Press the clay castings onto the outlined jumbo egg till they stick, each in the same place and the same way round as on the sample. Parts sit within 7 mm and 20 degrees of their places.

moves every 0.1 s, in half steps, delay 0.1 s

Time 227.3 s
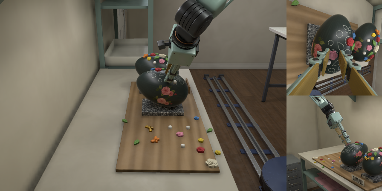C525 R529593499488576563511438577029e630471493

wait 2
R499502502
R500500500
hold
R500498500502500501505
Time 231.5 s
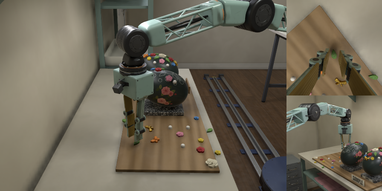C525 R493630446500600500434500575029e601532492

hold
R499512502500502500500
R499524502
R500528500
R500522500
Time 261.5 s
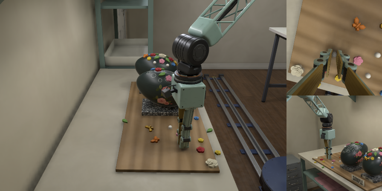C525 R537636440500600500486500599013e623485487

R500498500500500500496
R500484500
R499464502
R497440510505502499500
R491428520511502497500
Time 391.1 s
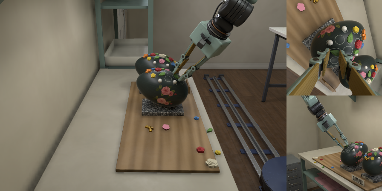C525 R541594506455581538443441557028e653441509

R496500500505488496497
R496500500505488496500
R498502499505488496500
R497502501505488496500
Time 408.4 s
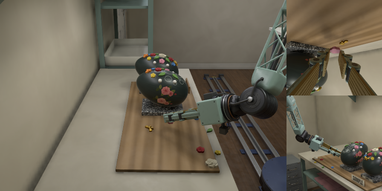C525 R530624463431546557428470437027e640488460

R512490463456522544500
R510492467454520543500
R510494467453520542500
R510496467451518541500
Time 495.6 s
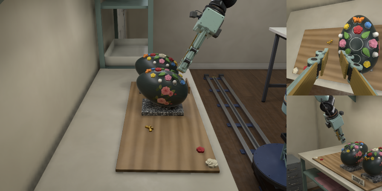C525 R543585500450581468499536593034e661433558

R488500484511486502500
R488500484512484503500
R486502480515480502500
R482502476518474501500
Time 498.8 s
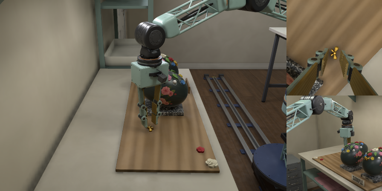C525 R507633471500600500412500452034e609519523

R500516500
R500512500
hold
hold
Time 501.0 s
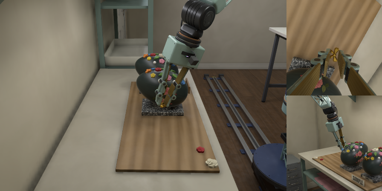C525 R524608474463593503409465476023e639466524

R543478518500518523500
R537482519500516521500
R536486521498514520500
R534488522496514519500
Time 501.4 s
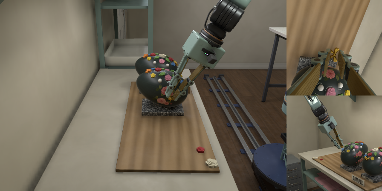C525 R533603478448585506415449487023e651455524

R531488523496514519500
R533488524497512517500
R532490525497512517500
R532490528497512517500
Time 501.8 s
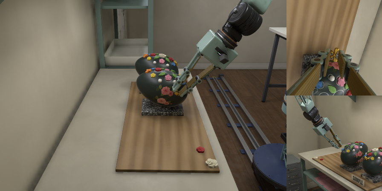C525 R540601483437577508422437496023e658449525

R533490531496510519500
R538488538495510520500
R546486552493512519500
R550488566495510516500
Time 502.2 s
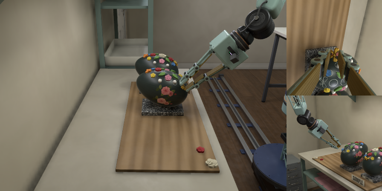C525 R549598491427568509432426504023e664444526

R550488580497506510500
R542492587
R524502579
R504512560
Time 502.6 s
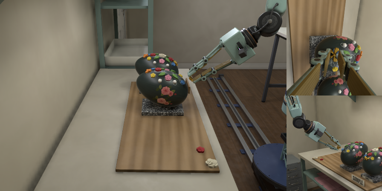C525 R558597508424564508436423507023e667438534

R488518537504504498500
R484516516
R489510503
hold
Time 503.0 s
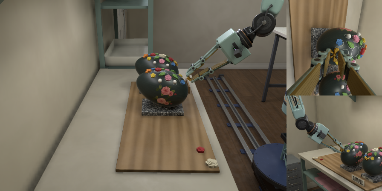C525 R556600513425565510435424507023e664440535

hold
hold
hold
R499500502
R492506502
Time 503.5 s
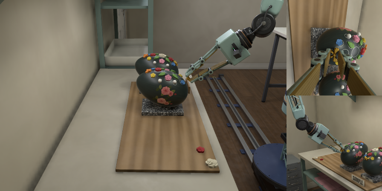C525 R556600513424565510436424507023e664440535

R487510502
R487512502502498501500
R492506502
R493504500
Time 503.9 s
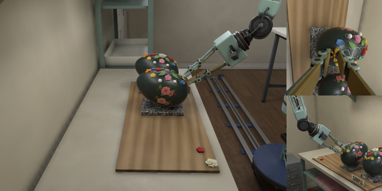C525 R553602513424564510436423506023e661442534

R496504500
R498504499
R498502499
hold
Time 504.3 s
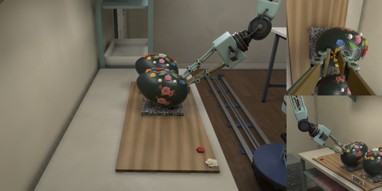C525 R552602513424564510436424506023e660442534

hold
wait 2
R500500500500500500510
hold
hold
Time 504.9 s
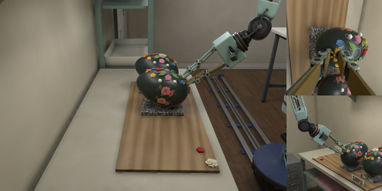C525 R552602513424564510436424506032e661442534

hold
R502500501
R502500501500500500492
hold
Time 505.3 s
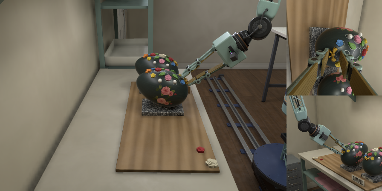C525 R553602513424564510436423506033e661442534

hold
hold
hold
hold
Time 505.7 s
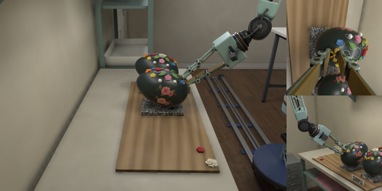C525 R553602513424564510436424506025e661442534

hold
R500498500
R503496499
hold
R503498499
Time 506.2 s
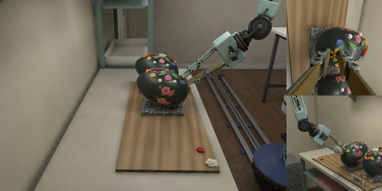C525 R553602513424564510436423506025e661442534

hold
hold
hold
hold
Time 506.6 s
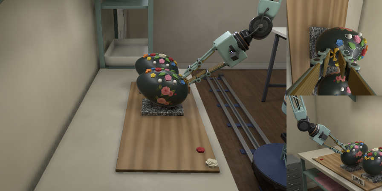C525 R553602513424564510436424506025e661442534

R500498500
hold
hold
hold
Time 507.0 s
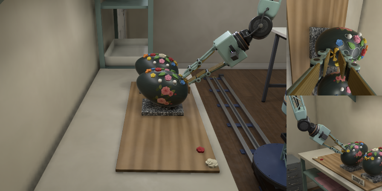C525 R553602513424564510436424506025e661442534

hold
hold
R500502500500500504500
R500504500501500510500
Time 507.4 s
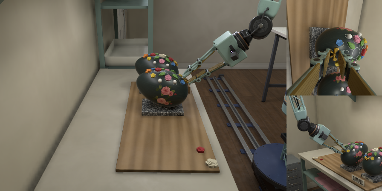C525 R553601513424564510436423506025e661442534

R500506500502500513500
R500504500503500515500
R502504501503500515500
R503504499503500515500
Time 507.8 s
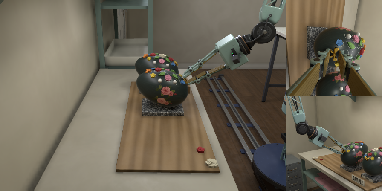C525 R553602513418557511444418505025e659446530

R503504499502500517500
R503504499502500517500
R503502499502500517500
R503502499503500515500
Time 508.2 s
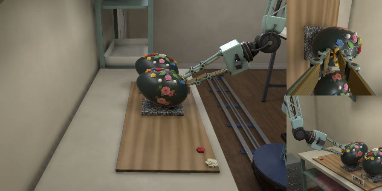C525 R554603513412547511453412504025e656451524

R503504499503500515500
R503502499503500515500
R503502499503500511500
R500502500
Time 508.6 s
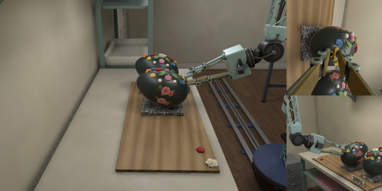C525 R554604513408537511463407502025e653457519

hold
R499502502500502500495
R500500500
hold
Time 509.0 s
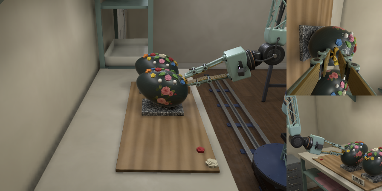C525 R554604513408536512464407502024e653458519

hold
hold
hold
hold
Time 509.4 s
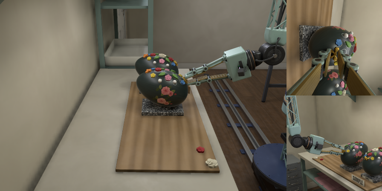C525 R554604513408536512464407502020e653458518

hold
R502502501
hold
hold
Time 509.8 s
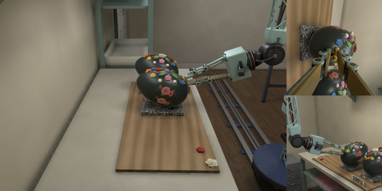C525 R555604513408536512464407502020e653458518

hold
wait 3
R500502500
R498502499
R498502499
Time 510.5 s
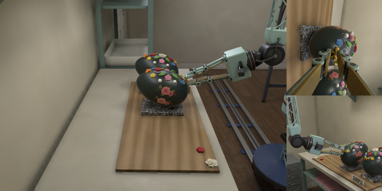C525 R555604513408536512464407502020e652458518

R497502501
hold
hold
R500500500
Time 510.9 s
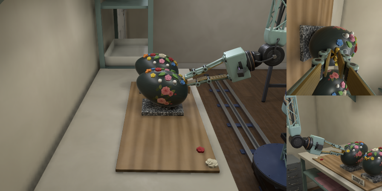C525 R554604513408536512464407502020e652458518

hold
hold
hold
R500500500499500495500
R498498499497500489500
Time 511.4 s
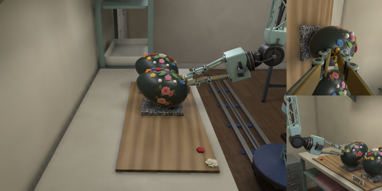C525 R554604513408538512462407502021e652457519

R497496501499500486500
R498498499499500486500
hold
R497502501
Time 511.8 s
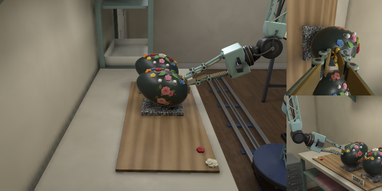C525 R554604513412545512455411503021e655452523

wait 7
R500500500
hold
R500498500
R502498501500500500503
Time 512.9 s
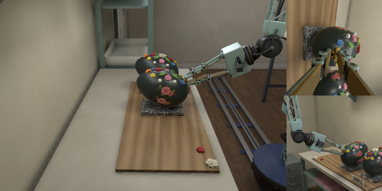C525 R554604513412545512455411503020e655452523

hold
R501500498
hold
hold
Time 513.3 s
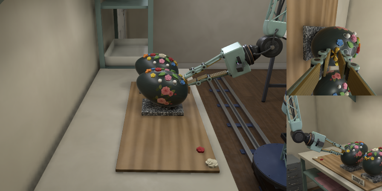C525 R554604513412545512455411503023e656452523

hold
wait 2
R514488499
R527478493499500497516
R538472471498500492500
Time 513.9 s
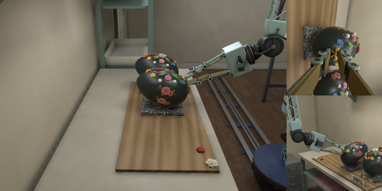C525 R557601512412546511454411504023e659449524

R535478448496502486500
R522490423494504478500
R509506408492504470500
R498514408491504467500
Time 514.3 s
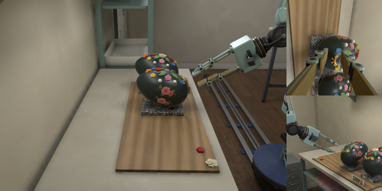C525 R562599497419558511442419508039e668444522

R496514419490504469500
R493514429489502471500
R491514439490500473500
R491512448489500475500
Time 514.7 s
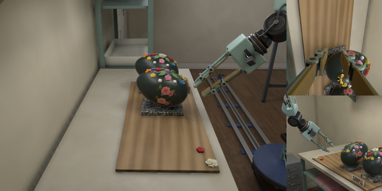C525 R561602482434574511427433515039e669444520

R491512451491502476500
R489512455492502477500
R489512455492502477500
R490514457491502479500
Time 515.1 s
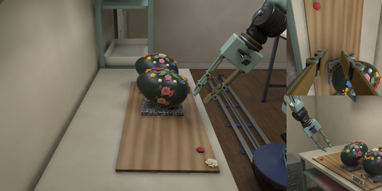C525 R559605471448585508417447520039e665448519

R491516456491502479500
R491518451492504477500
R488522445493504473500
R487526435492504470500
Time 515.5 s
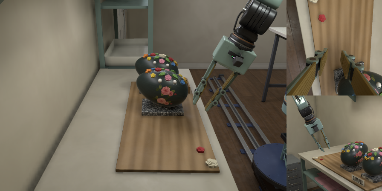C525 R557608460464593506410463525039e657456515

R485534426491506467500
R485542419491506467500
R484550421493506468500
R486556425494506471500
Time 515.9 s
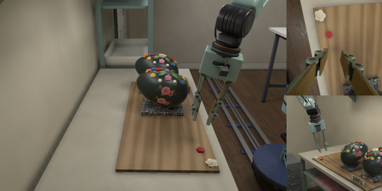C525 R554616444488599503406487530039e644476507

R489560443494504478500
R492558465494504487500
R496544486494502494500
R498532496
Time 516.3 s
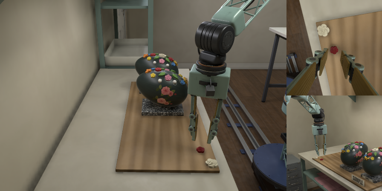C525 R552628434500600501406500533039e635494501

R499516502
hold
hold
hold
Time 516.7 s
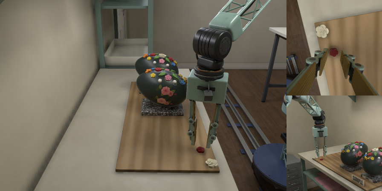C525 R552629435500600500406500533039e635494501

R502512501
R502522501
R500526500
R498522499
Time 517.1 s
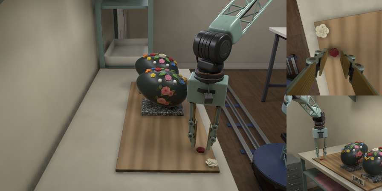C525 R552633435500600500406500533039e634495501

R500516500
R500512500
hold
hold
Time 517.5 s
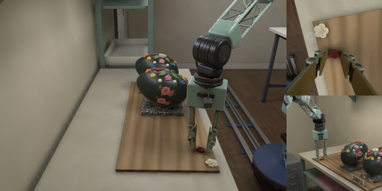C525 R552636435500600500406500533039e634497500

R500500500500500500484
hold
R500500500
hold
hold
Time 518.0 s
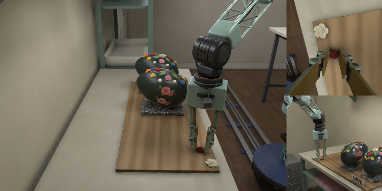C525 R552636435500600500406500533027e634497500

hold
R500496500
R500482500500500500494
R501464503
R501442514501500503500
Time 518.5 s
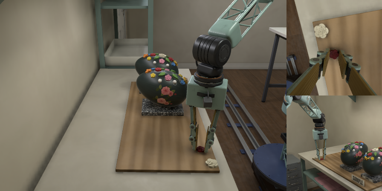C525 R552633435500600500406500533027e635494501

R499426530
R499420553503498506500
R500428572505496512500
R500436583505496515500
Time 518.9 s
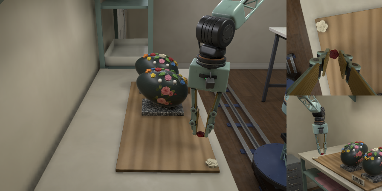C525 R552618443495600500405495532027e641477509

R500438588507496516500
R499442590507496516500
R499444590509496517500
R497446593510496519500
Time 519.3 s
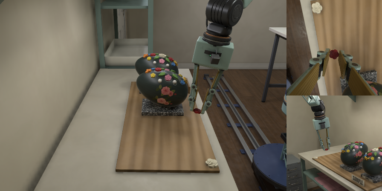C525 R552605462482598502406482529027e650458521

R497450593510496519500
R497452596510496519500
R496454595511496518500
R493458595511498518500
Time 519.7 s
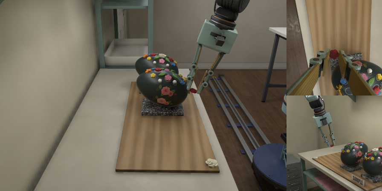C525 R552594482467594505409467524027e659444533

R492462597510498515500
R488470597508498514500
R483480592507498511500
R478498573507500508500
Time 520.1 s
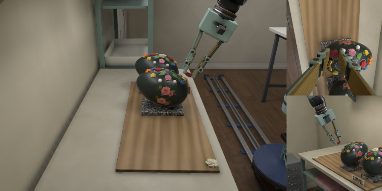C525 R550587503457590508412456520027e665435544

R474514552505500507500
R479524527
R487522511
R492512502
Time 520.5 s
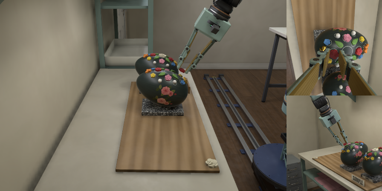C525 R546589513453588510414452518027e662436546

hold
hold
hold
R497510501502500501500
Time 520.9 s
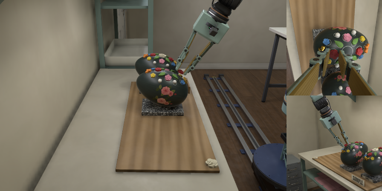C525 R545590513453588510414452518027e662437546

R493516500
R490516501
R494510503
R496506502
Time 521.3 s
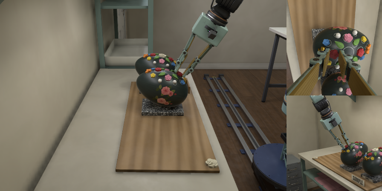C525 R544593513453587511414451518027e659439545

R497506501
R498504499
R498502499
R498502499
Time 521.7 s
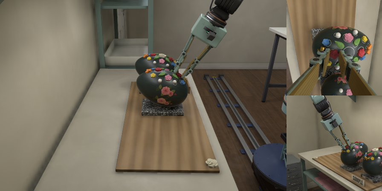C525 R543594513453587511415451518027e659439545

hold
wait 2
R500500500500500500510
hold
hold
